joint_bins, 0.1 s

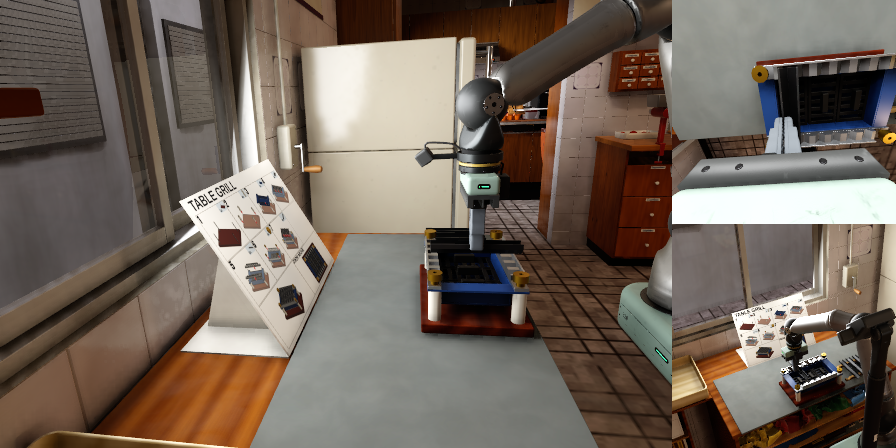R joints -12 11 8 106 -2 63 20, 464 142 160, 0 0 -100, 0 -100 0, 2. Torso joints 480. Base. Camera 568 865 410, 17 -94 -29, -98 -17 -5

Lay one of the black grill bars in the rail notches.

127 129 128 129 128 126 129 1 128 128 128 128
